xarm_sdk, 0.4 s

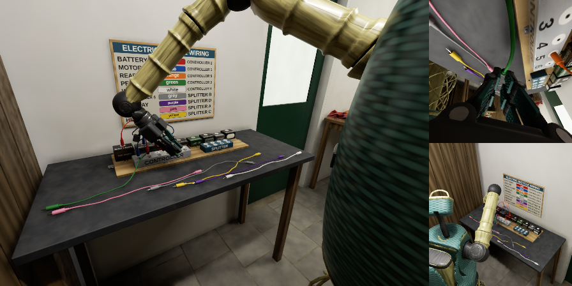R 717 -84 106, -34 -54 -77, 53 -79 31, 12. Base. Camera 194 378 408, 54 -75 -37, -80 -59 3
arm.set_servo_cartesian([717.5, -83.9, 106.0, 158.2, 33.8, 21.6])
arm.set_gripper_position(87)
base.move(0.0, 0.0, 0.0)

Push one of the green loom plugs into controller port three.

arm.set_servo_cartesian([733.1, -67.4, 109.4, 160.4, 19.1, 11.7])
arm.set_gripper_position(0)
